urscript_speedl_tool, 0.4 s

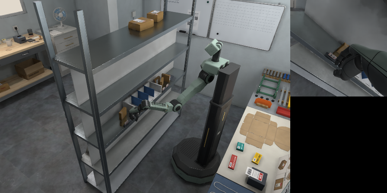R -92 1350 1501, 4 100 6, -83 0 56, 16, tips 19 38 149, 31 74 150, 8 74 150, -13 48 80. Base. Camera 1440, 0 58 81, 100 -1 0

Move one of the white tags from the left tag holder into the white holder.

speedl(in_tool([0.000, 0.133, -0.005, 0.01, 0.00, 0.00]), a=5)
rq_move(219)
set_thumb([0.000, 0.000, 0.000])
set_index([0.000, 0.000, 0.000])
set_middle([0.000, 0.000, 0.000])
set_ring([0.000, 0.000, 0.000])
set_base([0.000, 0.000, 0.000])
